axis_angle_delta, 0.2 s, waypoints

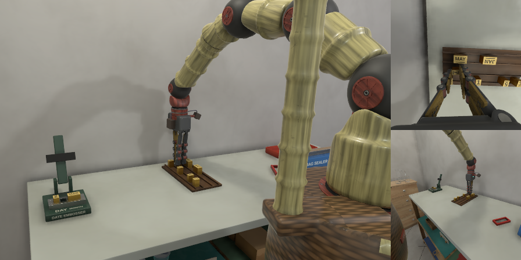R 734 295 844, -1 0 -100, -90 -45 1, 19. Camera -480 420 1281, 96 -15 -25, -14 -99 3

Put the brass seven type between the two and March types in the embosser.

position: 0.0 0.0 1.5; rotation: -0.93 -0.33 -0.16 0.1; gripper: 0.9
